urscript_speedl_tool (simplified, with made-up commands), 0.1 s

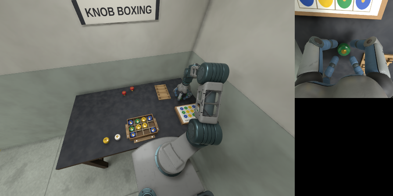R 306 694 591, 0 100 0, -86 0 51, 54, tips 0 -36 157, 36 0 158, 0 37 158, -36 0 158. Base. Camera 740, 0 77 64, 100 0 0

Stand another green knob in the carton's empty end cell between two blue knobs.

speedl(in_tool([-0.004, -0.002, 0.017, 0.00, 0.00, 0.00]), a=5)
rq_move(200)
set_thumb([0.000, 0.060, 0.000])
set_index([-0.060, 0.000, 0.000])
set_middle([0.000, -0.060, 0.000])
set_ring([0.060, 0.000, 0.000])
set_base([0.000, 0.000, 0.00])
